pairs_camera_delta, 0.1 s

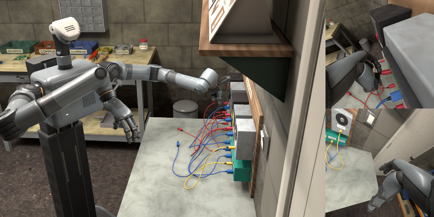R -143 88 1303, 3 89 45, 73 28 -62, 96, tips 17 -13 122, 29 106 123, 6 107 125, -18 107 121. L 320 -21 1840, 36 89 27, -5 31 -95, 0, tips 13 -42 106, 25 -53 108, 6 -44 67, -13 -42 59. Base. Camera 1002, -3 -89 -45

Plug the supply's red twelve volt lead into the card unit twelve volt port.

R: position x=+0 y=-1 z=+1 rotation rx=+0.0 ry=+0.0 rz=+0.1 | L: position x=+14 y=+2 z=-8 rotation rx=-0.2 ry=+0.6 rz=+0.0 thumb thumb_x=+6 thumb_y=-14 thumb_z=-8 index index_x=-1 index_y=+14 index_z=-9 middle middle_x=+0 middle_y=-1 middle_z=-2 ring ring_x=+0 ring_y=+0 ring_z=+0 | base forward=+0 left=+0 turn_left=+0.0
